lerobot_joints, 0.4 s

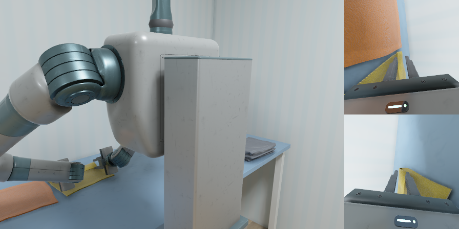R joints 66 21 -124 100 -12 -83 34, 665 -100 33, 91 -1 -41, -41 1 -91, 28. L joints 54 28 -107 101 -20 -78 20, 664 112 33, 91 0 -41, 41 0 91, 28. Torso joints 816. Base. Camera -443 455 563, 69 -69 -22, -71 -71 1
{"right_j1.pos": 65.6, "right_j2.pos": 21.1, "right_j3.pos": -124.1, "right_j4.pos": 100.1, "right_j5.pos": -12.0, "right_j6.pos": -83.1, "right_j7.pos": 34.3, "right_grip.pos": 22, "left_j1.pos": 54.1, "left_j2.pos": 27.8, "left_j3.pos": -107.0, "left_j4.pos": 100.9, "left_j5.pos": -20.1, "left_j6.pos": -78.1, "left_j7.pos": 20.4, "left_grip.pos": 22, "t1.pos": 815.5, "forward.pos": 0.0, "left.pos": 0.0, "turn_left.pos": 0.0}

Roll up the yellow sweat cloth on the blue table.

{"right_j1.pos": 71.3, "right_j2.pos": 24.1, "right_j3.pos": -121.1, "right_j4.pos": 106.0, "right_j5.pos": 4.2, "right_j6.pos": -76.5, "right_j7.pos": 27.2, "right_grip.pos": 23, "left_j1.pos": 59.4, "left_j2.pos": 30.2, "left_j3.pos": -104.1, "left_j4.pos": 106.6, "left_j5.pos": -0.8, "left_j6.pos": -75.9, "left_j7.pos": 12.3, "left_grip.pos": 23, "t1.pos": 815.6, "forward.pos": -0.1, "left.pos": -0.3, "turn_left.pos": 0.0}
